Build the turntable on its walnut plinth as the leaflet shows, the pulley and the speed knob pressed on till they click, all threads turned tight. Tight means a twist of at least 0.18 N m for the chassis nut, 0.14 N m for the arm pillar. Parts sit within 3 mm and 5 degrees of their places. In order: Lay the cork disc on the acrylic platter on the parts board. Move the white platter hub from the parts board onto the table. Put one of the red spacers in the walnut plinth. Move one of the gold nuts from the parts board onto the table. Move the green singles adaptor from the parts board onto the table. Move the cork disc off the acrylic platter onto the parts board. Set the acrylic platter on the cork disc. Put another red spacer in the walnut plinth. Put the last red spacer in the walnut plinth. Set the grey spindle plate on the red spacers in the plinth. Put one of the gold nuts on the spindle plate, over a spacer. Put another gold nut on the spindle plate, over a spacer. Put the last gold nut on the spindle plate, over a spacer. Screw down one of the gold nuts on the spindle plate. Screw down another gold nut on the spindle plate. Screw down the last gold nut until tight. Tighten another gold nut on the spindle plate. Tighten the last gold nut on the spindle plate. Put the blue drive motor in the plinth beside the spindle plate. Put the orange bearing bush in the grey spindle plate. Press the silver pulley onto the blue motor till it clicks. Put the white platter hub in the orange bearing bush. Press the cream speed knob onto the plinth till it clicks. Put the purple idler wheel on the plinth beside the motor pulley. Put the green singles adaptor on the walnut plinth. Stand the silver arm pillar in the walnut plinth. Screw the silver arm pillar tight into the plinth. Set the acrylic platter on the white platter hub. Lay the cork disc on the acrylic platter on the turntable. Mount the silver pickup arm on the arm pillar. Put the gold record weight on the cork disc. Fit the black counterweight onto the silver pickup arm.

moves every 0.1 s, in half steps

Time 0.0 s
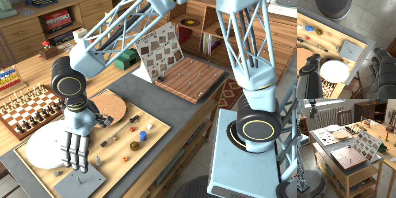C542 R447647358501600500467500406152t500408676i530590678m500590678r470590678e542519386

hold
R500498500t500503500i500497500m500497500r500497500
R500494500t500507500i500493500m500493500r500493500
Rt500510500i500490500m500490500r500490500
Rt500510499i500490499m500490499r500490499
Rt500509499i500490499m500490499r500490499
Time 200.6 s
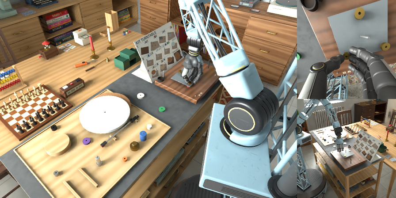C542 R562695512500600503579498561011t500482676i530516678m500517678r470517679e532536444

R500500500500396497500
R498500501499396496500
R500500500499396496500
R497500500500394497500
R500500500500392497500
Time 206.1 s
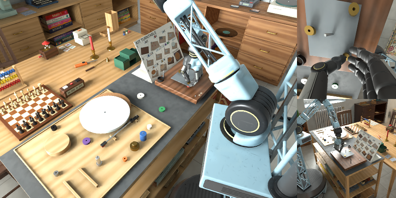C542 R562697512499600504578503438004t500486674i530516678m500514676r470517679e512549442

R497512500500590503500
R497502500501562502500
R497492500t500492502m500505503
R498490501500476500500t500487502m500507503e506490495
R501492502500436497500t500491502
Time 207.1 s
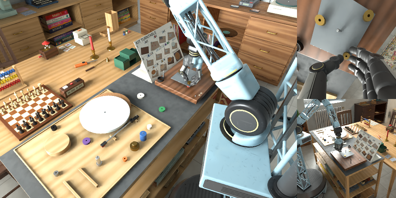C542 R562696512500600503598501480014t500480676i530516678m500518679r470517679e519544442

R500498500500406497500
R500498500500406497500
R500500500500404497500
R498500501499402496500
R500498503499400496500
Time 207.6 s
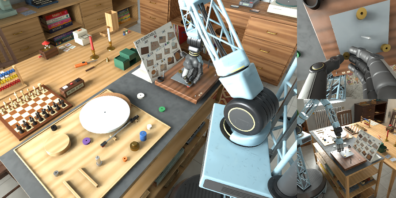C542 R562696512500600503577498564013t500481676i530516678m500517679r470517679e532536444

R500498500500398497500
R500500500500396497500
R500500500500394497500e547484509
R497500500499394496500
R500502500499404496500
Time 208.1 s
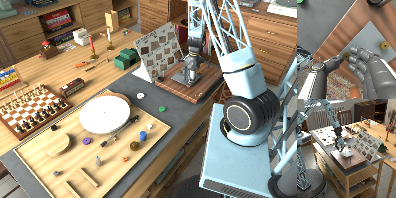C542 R562696512500600503491497600013t500481676i530516678m500517679r470517679e545531446

R500512500499442498500
R500520500500492500500
R499518498500548503500
R502510499501592504500t500501500
R502510499501610504500t500502500
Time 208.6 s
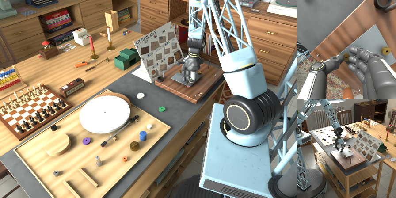C542 R562698512500600503498497600013t500481676i530516678m500517678r470517679e544533448

R502510499500610503500t500503500m500499500
R500510497498608504500
R502510499498606504500
R502510499500604503500m500497501e441532496
R500510500500602503500e441532493
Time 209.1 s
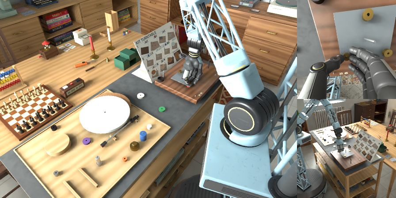C542 R562698512499600503581499558013t500482676i530516678m500518678r470517679e530538445

R500508500500600503500t500499500m500497499e444532493
R500508500500598503500m500495498
R499510498501598502500m500493497
R499508498501598502500m500491497
R500506500500596503500t500503499m500489496
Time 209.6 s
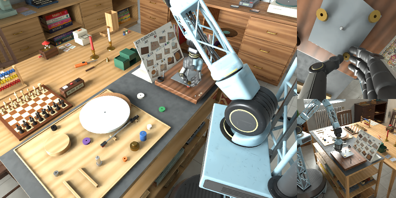C542 R562698511499600503596501473015t500479676i530516678m500518678r470517679e518545443

R501508504500596503500t500505499m500489496
R500508503500596503500e453538496
R498506501501594502500t500504500m500500501e451540493
R498494501501572502500t500507499
R500472500500538500500t500509499m500500502
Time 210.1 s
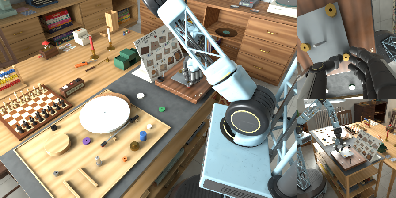C542 R562697512500600504549503413016t500479677i530516678m500518679r470517679e507553441

R502466499t500511497m500497500
R500478500t500503499
R498494501t500497500m500499499
Rt500494501m500500499
hold
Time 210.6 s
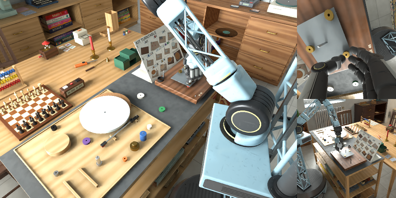C542 R562693512500600504544503410008t500484675i530516678m500516678r470517679e507551438

R500478503500492500500
R498442507500476500500
R496432511501458502500
R496454514501440502500e534464491
R495482519500430500500e533476507
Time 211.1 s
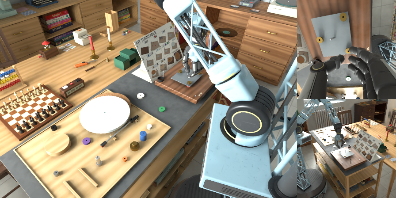C542 R561682514498600504568504427011t500482676i530516678m500516678r470517679e512543434

R493494521500428500500e537480514
R493496521500428500500e541482516
R493498521500428500500e539484518
R492498522500428500500e538486519
R492500519501428502500e536488520
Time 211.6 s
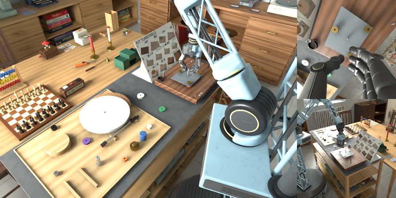C542 R559681519497600502599504485011t500482676i530516678m500516678r470517679e522538438

R495500519500428503500
R495500519500426500500
R493500521500426500500
R492500519501428502500
R493500521500428503500
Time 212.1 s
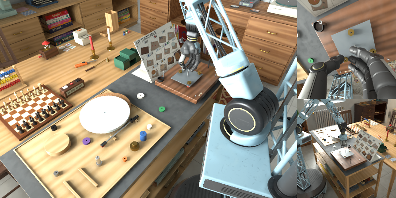C542 R557681524495600499586505551011t500482676i530516678m500516678r470517679e531536443

R493500521498428501500
R492502519500428500500
R492502519501428502500
R493500521501428502500e521502517
R495500519500428500500
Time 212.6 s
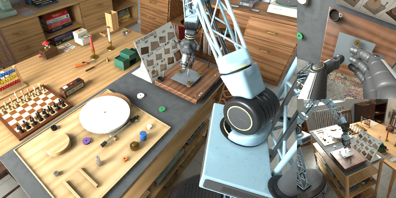C542 R556681529496600496542505591011t500482676i530516678m500516678r470517679e538536448

R492502519500428500500
R492500519498428501500
R493500521498428501500
R492502519500428500500
R490502520500428500500
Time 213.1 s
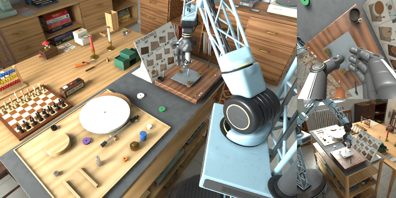C542 R554682535500600494469506595011t500482676i530516678m500516678r470517679e544537453

R492500519500428500500
R492502519500428500500
R492504519500428500500
R492506519500428500500
R492510519498428501500e515510516
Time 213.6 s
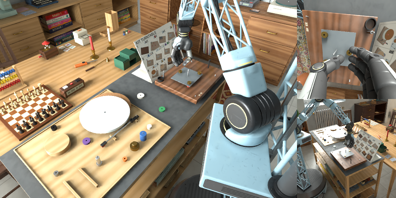C542 R552683540504600494416506555011t500482676i530516678m500516678r470517679e549538457

R494518515498440501500
R496528511500460500500
R498536507500474500500
R498538504500480500500
R497530502500486500500
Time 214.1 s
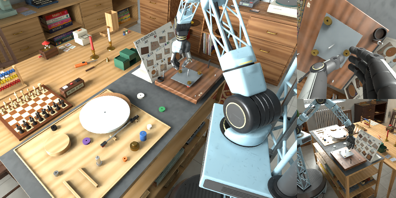C542 R551690543506600495402506520011t500482676i530516678m500516678r470517679e551543462

R500514500
R500502500
hold
hold
R500522497
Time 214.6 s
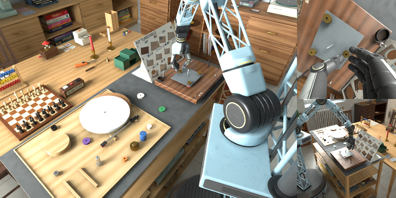C542 R551692543506600495402506517011t500482676i530516678m500516678r470517679e551544463

R503538495502506499500
R502532496503542498500
R500512497505580496500
R500510497506600495500m500500501
R502510499506604495500t500500501m500500502
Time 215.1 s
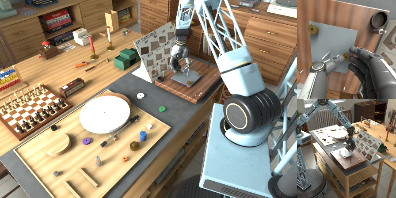C542 R551697543506600496421507561012t500481676i530516678m500517678r470517679e544547463

R500508497505604496500
R502508499505604496500m500498501e443524492
R502508499506604495500m500495499
R499508498506602495500m500493497
R500508497506600495500
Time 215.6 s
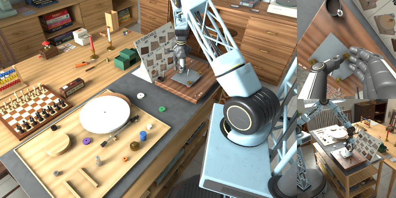C542 R551697543506600495504504600014t500481676i530516678m500519680r470517679e530552460

R499510498505600496500
R499510498506600495500
R499510498506598495500
R499510498506596495500e451536490
R500508500506594495500e451538490
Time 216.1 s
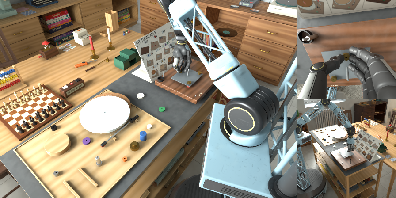C542 R551697542505600495580499559013t500481676i530516678m500517679r470517679e519559458

R500500500505564496500
R500490500m500499500
R500488500498474501500t500500499
R498492501497432502500m500502500
R500496503495410504500t500500499
